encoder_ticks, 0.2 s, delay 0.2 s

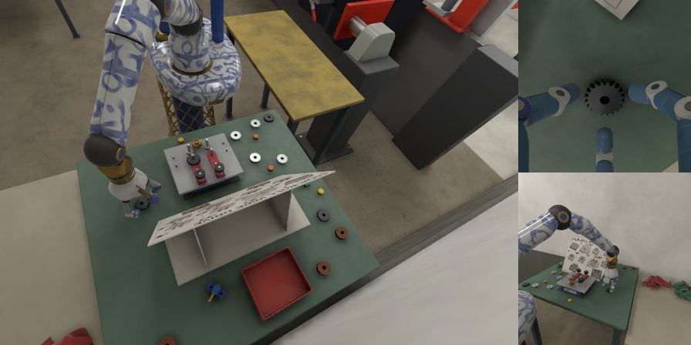R joints 26 52 -11 78 10 51 47, 529 -307 30, 0 -1 -100, 7 -100 1, 52, tips 0 -34 147, 29 17 147, -30 17 146. Torso joints 575. Base. Camera 914 -191 725, -42 31 -85, 42 90 12
2348,2637,1927,2935,2164,2628,2578,52,0,-34,147,29,17,147,-30,17,146,575,0,0,2048

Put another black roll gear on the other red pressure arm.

2350,2658,1929,2933,2168,2606,2576,41,0,-27,147,23,14,147,-24,14,146,576,0,0,2048
